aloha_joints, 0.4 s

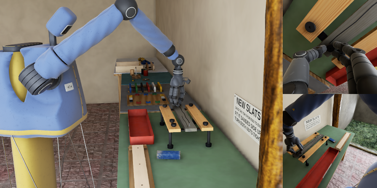R joints 131 -17 -132 87 -35 42 -41, 711 295 143, -1 0 -100, -49 -87 0, 15, tips 0 -21 176, 15 18 178, -15 15 178. Torso joints 598. Base. Camera 925 -1608 650, -22 95 -23, 97 22 -3
[2.292, -0.299, -2.311, 1.510, -0.607, 0.735, -0.710, 0.10, 0.000, -0.021, 0.176, 0.015, 0.018, 0.178, -0.015, 0.015, 0.178, 0.598, 0.000, 0.000, 0.000]

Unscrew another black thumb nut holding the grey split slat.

[2.295, -0.296, -2.312, 1.517, -0.597, 0.732, -1.399, 0.00, 0.000, -0.006, 0.170, 0.015, 0.007, 0.174, -0.015, 0.006, 0.174, 0.599, 0.000, 0.000, 0.000]
